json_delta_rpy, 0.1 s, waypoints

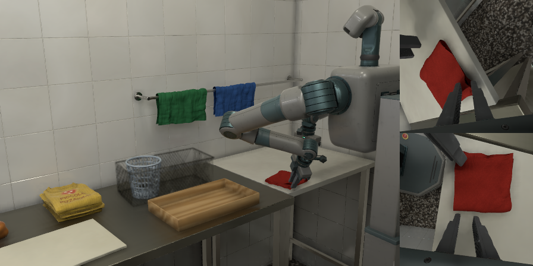R 470 -132 77, 9 1 -100, 99 12 9, 28. L 414 -2 30, 55 -21 -81, -75 29 -59, 21. Base. Camera -841 1286 710, 83 -51 -24, -53 -85 -2

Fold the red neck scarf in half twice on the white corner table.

{"right": {"position": {"x": 0.9, "y": -0.2, "z": 0.9}}, "left": {"position": {"x": 1.1, "y": -0.6, "z": 4.8}, "grip": 0.15}, "base": {"forward": 0.0, "left": -0.1, "turn_left": 0.0}}
